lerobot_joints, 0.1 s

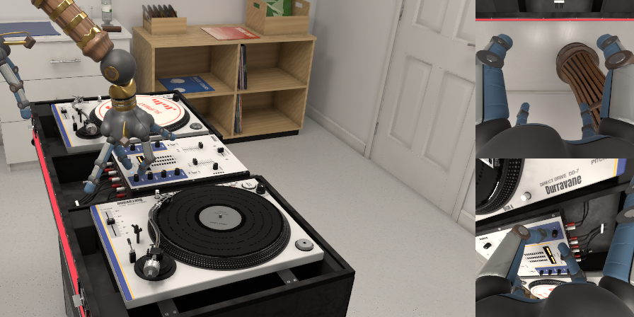R joints -28 108 131 111 96 41 25, 646 -354 32, 15 -5 -99, 29 96 0, 27, tips 0 -23 179, 146 0 157, 0 23 179, -146 0 157. L joints 92 -66 -106 120 -76 -115 64, 496 -45 197, 0 0 -100, 0 -100 0, 195, tips 0 110 179, 110 0 179, 0 -110 179, -110 0 179. Torso joints 469. Camera -406 -970 690, 85 27 -46, 34 -94 8
{"right_j1.pos": -28.4, "right_j2.pos": 108.1, "right_j3.pos": 131.0, "right_j4.pos": 111.2, "right_j5.pos": 96.3, "right_j6.pos": 41.5, "right_j7.pos": 24.9, "right_grip.pos": 14, "right_thumb_x.pos": 0.0, "right_thumb_y.pos": -23.0, "right_thumb_z.pos": 178.7, "right_index_x.pos": 146.3, "right_index_y.pos": 0.0, "right_index_z.pos": 157.3, "right_middle_x.pos": 0.0, "right_middle_y.pos": 23.4, "right_middle_z.pos": 179.1, "right_ring_x.pos": -146.3, "right_ring_y.pos": 0.0, "right_ring_z.pos": 157.4, "left_j1.pos": 91.7, "left_j2.pos": -66.4, "left_j3.pos": -106.1, "left_j4.pos": 120.5, "left_j5.pos": -76.2, "left_j6.pos": -114.9, "left_j7.pos": 64.2, "left_grip.pos": 100, "left_thumb_x.pos": 0.0, "left_thumb_y.pos": 109.8, "left_thumb_z.pos": 178.8, "left_index_x.pos": 109.9, "left_index_y.pos": 0.0, "left_index_z.pos": 178.8, "left_middle_x.pos": 0.0, "left_middle_y.pos": -109.8, "left_middle_z.pos": 178.8, "left_ring_x.pos": -109.8, "left_ring_y.pos": 0.0, "left_ring_z.pos": 178.8, "t1.pos": 468.8}

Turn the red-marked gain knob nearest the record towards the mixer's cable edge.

{"right_j1.pos": -25.9, "right_j2.pos": 108.3, "right_j3.pos": 134.7, "right_j4.pos": 109.7, "right_j5.pos": 96.3, "right_j6.pos": 38.2, "right_j7.pos": 23.7, "right_grip.pos": 14, "right_thumb_x.pos": 0.0, "right_thumb_y.pos": -23.7, "right_thumb_z.pos": 178.8, "right_index_x.pos": 146.4, "right_index_y.pos": 0.0, "right_index_z.pos": 157.5, "right_middle_x.pos": 0.0, "right_middle_y.pos": 23.3, "right_middle_z.pos": 179.1, "right_ring_x.pos": -145.8, "right_ring_y.pos": 0.0, "right_ring_z.pos": 157.3, "left_j1.pos": 91.8, "left_j2.pos": -66.5, "left_j3.pos": -106.2, "left_j4.pos": 120.5, "left_j5.pos": -76.3, "left_j6.pos": -114.9, "left_j7.pos": 64.2, "left_grip.pos": 100, "left_thumb_x.pos": 0.0, "left_thumb_y.pos": 109.8, "left_thumb_z.pos": 178.8, "left_index_x.pos": 109.9, "left_index_y.pos": 0.0, "left_index_z.pos": 178.8, "left_middle_x.pos": 0.0, "left_middle_y.pos": -109.8, "left_middle_z.pos": 178.8, "left_ring_x.pos": -109.8, "left_ring_y.pos": 0.0, "left_ring_z.pos": 178.8, "t1.pos": 468.0}
